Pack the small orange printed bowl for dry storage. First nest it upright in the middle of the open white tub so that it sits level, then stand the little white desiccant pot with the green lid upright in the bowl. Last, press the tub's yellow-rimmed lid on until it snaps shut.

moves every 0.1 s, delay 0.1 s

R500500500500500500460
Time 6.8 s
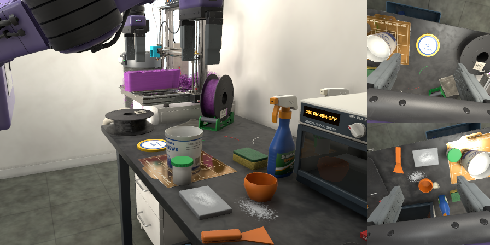C515 R508516417500600500456500590094e468495352 L461522505500600500456500590094e381449523

R505505501500500500460
R513512502500500500460
R524523504500500500470
R534533505
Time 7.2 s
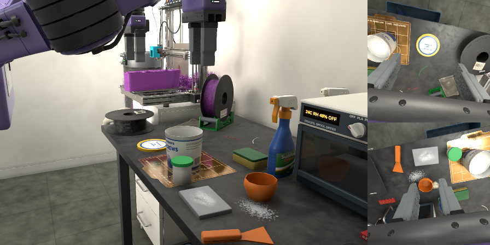C515 R512520418500600500456500590024e469497353 L461522505500600500456500590094e381449523

R541540507
R544544507
R543546507
R542548507
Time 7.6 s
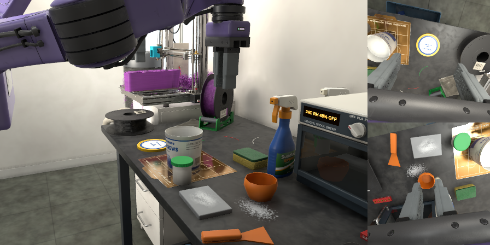C515 R526534420499600500456500590024e473502360 L461522505500600500456500590094e381449523

R539551506
R536553506
R531556505
R527558505
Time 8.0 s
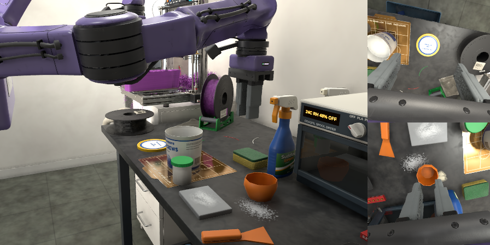C515 R538551422499600500456500590024e476509368 L461522505500600500456500590094e381449523

R523560504
R519560503
R513553502
R509543501
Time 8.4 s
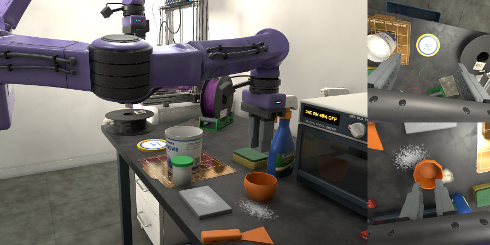C515 R545571423499600500456500590024e477517375 L461522505500600500456500590094e381449523

R505528501
hold
R500505500
R500501500
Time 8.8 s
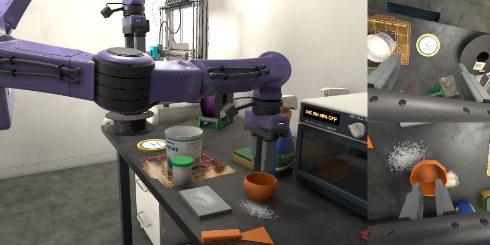C515 R546578424500600500456500590024e477520376 L461522505500600500456500590094e381449523

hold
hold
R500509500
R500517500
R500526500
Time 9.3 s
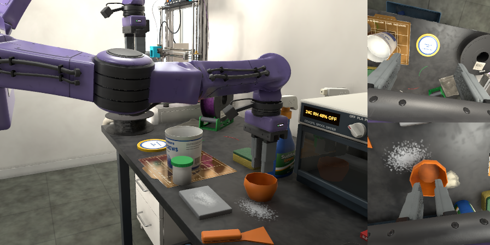C515 R546580424500600500456500590024e477521377 L461522505500600500456500590094e381449523

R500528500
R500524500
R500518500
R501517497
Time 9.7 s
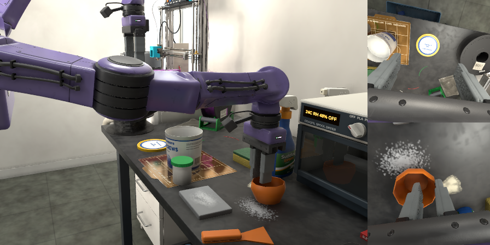C515 R546586425500600501455499589025e476524378 L460521505501600500456501590094e381449523

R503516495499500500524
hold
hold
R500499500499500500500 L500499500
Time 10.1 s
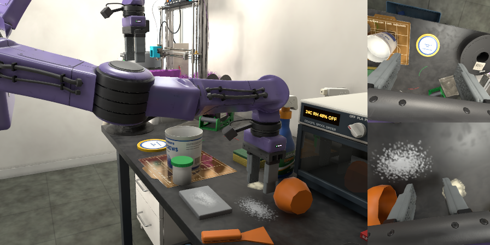C515 R547591423500600501455499590049e476526378 L462522504500600500456500590094e381449523

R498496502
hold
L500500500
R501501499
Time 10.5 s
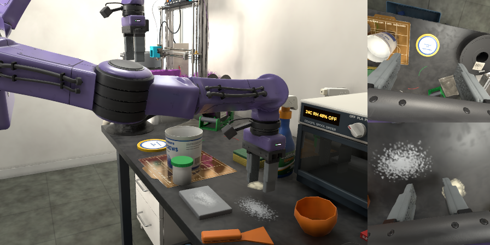C515 R546590424500600500455500589049e476525379 L461522505500600500456500590094e381449523

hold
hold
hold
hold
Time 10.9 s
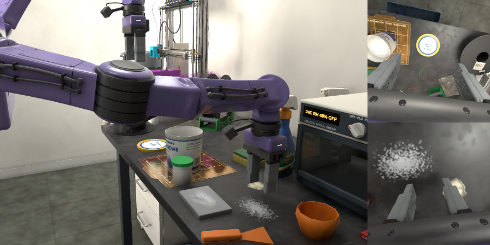C515 R546590424500600500455500589049e476525379 L461522505500600500456500590094e381449523

R504490494501500499475
R508480487502500497500
R515469474503500495500
R520466462503500493500
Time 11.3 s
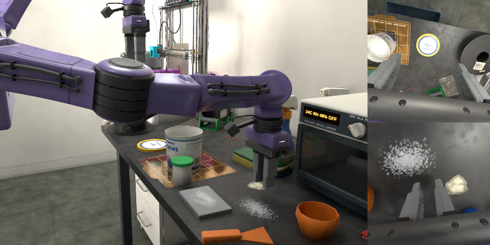C515 R549584420503600501455500589024e476523375 L461522505500600500456500590094e381449523

R526473451503501493500
R530485445503501493500
R532494442503500493500
R531498443503500493500
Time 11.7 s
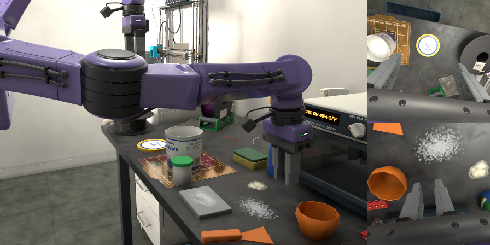C515 R558578403511599505456500590024e475520367 L461522504500600500456500590094e381449523

R526500451503500494500
R519500463502500495500
R512500478
hold
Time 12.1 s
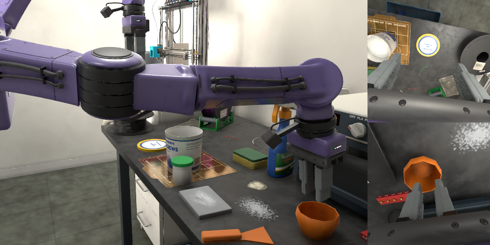C515 R566578389516598508456500590024e475520366 L461522504500600500456500590094e381449523

R502500497500500499500
hold
hold
hold
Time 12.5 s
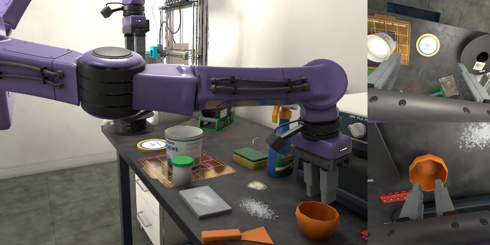C515 R566578388517598508456500590024e475520366 L461522505500600500456500590094e381449523

R499508500500500501500
R499516500499500502500
R499524501
R500526500
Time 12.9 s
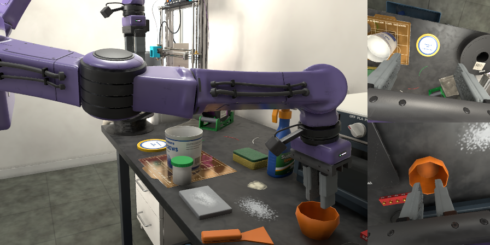C515 R566582388516598508455500590024e475521368 L461522504500600500456500590094e381449523

R500523501
R500517500
R499510500
R499505500500500500525
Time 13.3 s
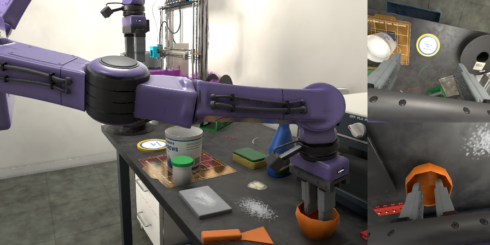C515 R566588388515599508455500590024e475524371 L461522504500600500456500590094e381449523

R500501500
hold
hold
hold
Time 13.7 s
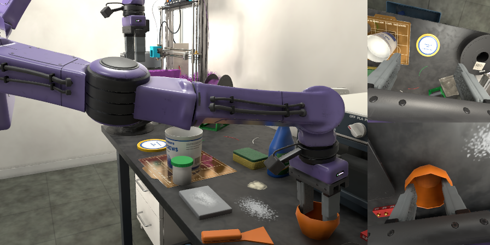C515 R566589388515599508456500590045e475524371 L461522504500600500456500590094e381449523

hold
R498489499
R497476499500499500500
R494459500500497499500e497489476
R490447504500494500500
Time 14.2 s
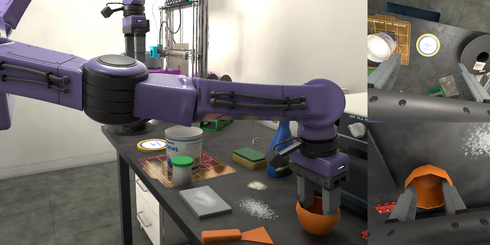C515 R565582388515599508454500589045e475522367 L461522504500600500456500590094e381449523

R485441511500492500500
R479441520500490500500
R471450531500490500500
R465460540500490500500
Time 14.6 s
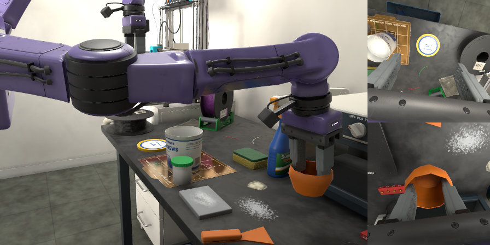C515 R559563394515598509446501584045e473516358 L461522504500600500456500590094e381449523

R460474548500490501500
R458485553500490501500
R457493556500491501500
R458497557500492501500
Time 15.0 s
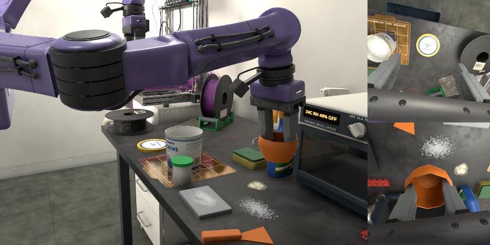C515 R546556410514598510437501578045e471514355 L461522504500600500456500590094e381449523

R457500557501492501500e503505507
R457500557501492501500e505507512
R458500557501492501500
R458500557500492501500
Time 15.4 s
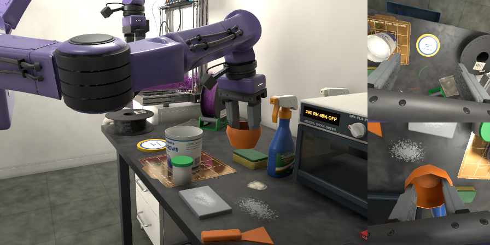C515 R532556429513598512430500572045e472516358 L461522504500600500456500590094e381449523

R458501557500492501500
R458500556500492500500
R458499556500493500500
R458500556500493500500
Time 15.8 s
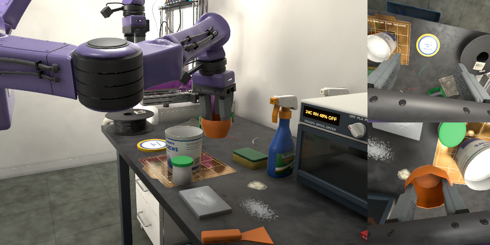C515 R517556448512599513424501565045e475517366 L461522505500600500456500590094e381449523

R459501556500493500500
R460503553501493500500
R467506544501493500500
R476509532501494500500
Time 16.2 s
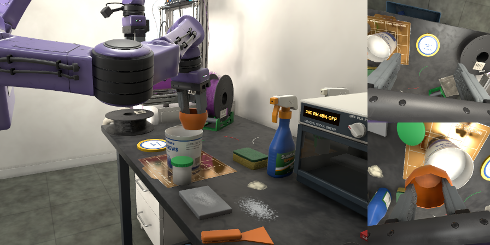C515 R504557465511598514419501559045e477518378 L461522505500600500456500590094e381449523

R486508518
R494505508500498500500
hold
hold
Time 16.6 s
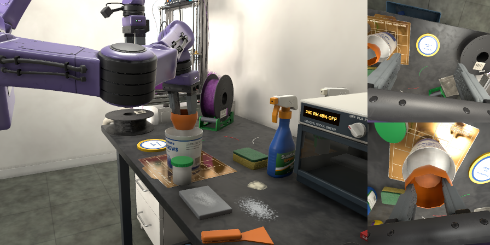C515 R501559470510598514417501556046e477519381 L461522504500600500456500590094e381449523

hold
R499510501
R499522501
R499535501
R500543501
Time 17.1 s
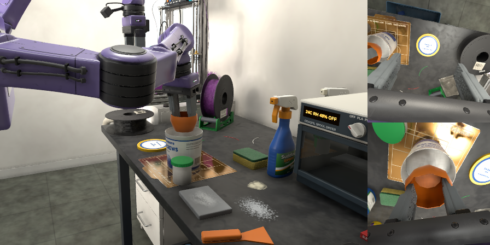C515 R500564470510598514417500556046e477522381 L461522505500600500456500590094e381449523

R500547501e494527500
R500548500e493529500
R500542500e492527500
R499535500e493522500
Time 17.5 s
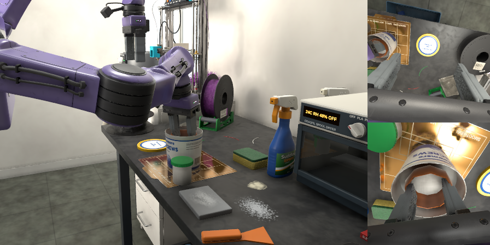C515 R500579471510599514417500556046e475531381 L461522505500600500456500590094e381449523

R500525500e495515501
R500517499e496511500
R500509500
hold
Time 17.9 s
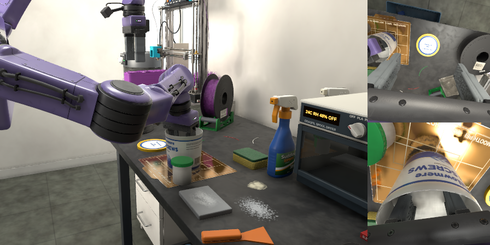C515 R501587471510598514417500556046e473535382 L461522505500600500456500590094e381449523

hold
hold
hold
R500502500500500500490
